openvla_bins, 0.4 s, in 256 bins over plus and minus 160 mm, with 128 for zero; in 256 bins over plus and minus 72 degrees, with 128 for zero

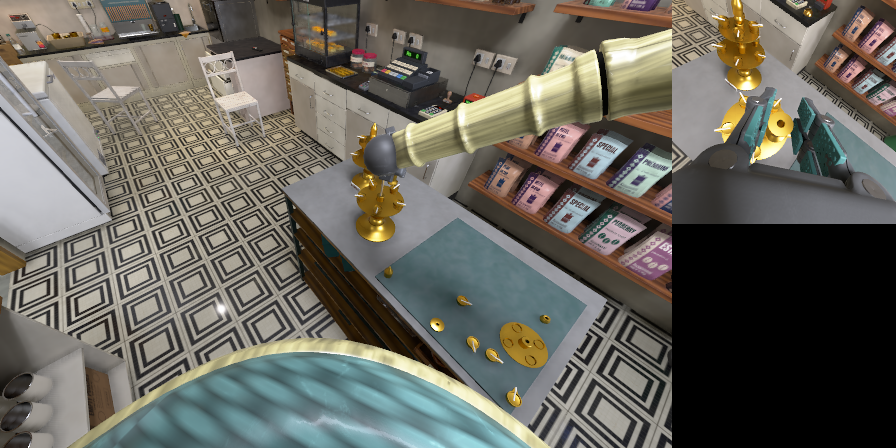R 181 -172 761, 34 -11 93, 90 31 -29, 31. Base. Camera 1642, 0 -67 -74

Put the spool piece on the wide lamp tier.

116 88 140 128 125 125 58 128 128 128
